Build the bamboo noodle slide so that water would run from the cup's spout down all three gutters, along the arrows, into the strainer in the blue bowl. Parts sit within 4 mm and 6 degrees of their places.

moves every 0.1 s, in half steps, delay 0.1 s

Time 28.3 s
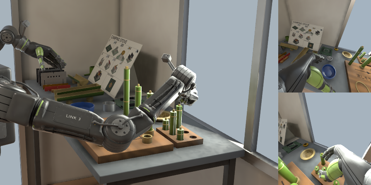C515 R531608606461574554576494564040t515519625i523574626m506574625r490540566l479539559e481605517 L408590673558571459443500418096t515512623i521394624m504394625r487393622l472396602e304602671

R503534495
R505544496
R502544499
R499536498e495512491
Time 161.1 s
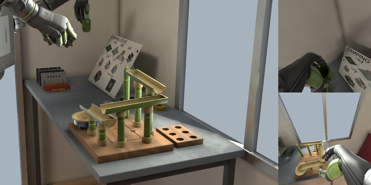C515 R437545547502576564600500496034t515522625i524571626m506571626r490540566l479539559e362559489 L429556806515599504526500403041t514482624i521427625m504425625r487432622l473429609e366544755

Lt501489499 B525447500
B526444500
B528441500
B529439499
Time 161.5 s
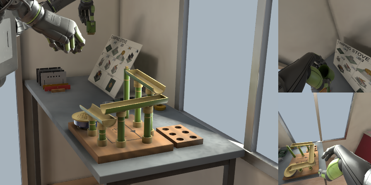C515 R447545522502576564600500496034t515522625i524571626m506571626r490540566l479539559e371559464 L438556781515599504526500403042t514483624i521427625m504426625r487432622l473429609e375544730

B529437499
B530435500
B531435500
Lt502488499m500505499 B531435499
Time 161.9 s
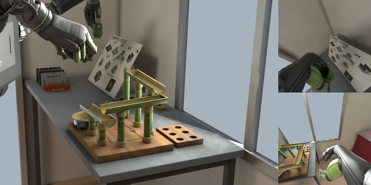C515 R457545492502576565600500496034t515522625i524571626m506571626r490540566l479539559e381559435 L449556751515599504526500403042t514483624i521427625m504426625r487432622l473429609e385544701

B531434499
B531434500
Lt501492499i500504500m500504499 B531434500
Lt500492499 B531434500
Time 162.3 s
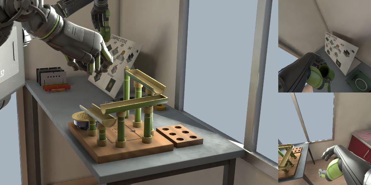C515 R468545462502576565600500496034t515522625i524571626m506571626r490540566l479539559e392559405 L461556721515599504526500403041t515482625i521426625m504426625r487432622l473429609e397544671

B530435499
B529438499
B529439500
B528441500
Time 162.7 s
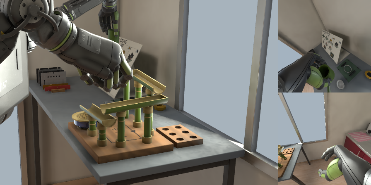C515 R479546432503576565600500496034t515522625i524571626m506571626r490540566l479539559e402559375 L472556691515599504526500403042t515483625i521426626m504425625r487432622l473429609e408544641

B526443500
B525446499
B524449500
B522453500
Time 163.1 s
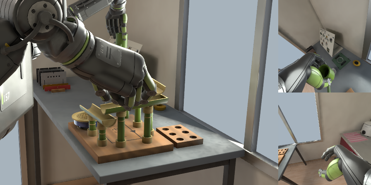C515 R488546406503576565600500496034t515522625i524571626m506571626r490540566l479539559e412559349 L481556665515599504525500403042t515483625i521426626m504425625r487432622l473429609e417544615

B520457500
B519461499
B517464500
B515468500
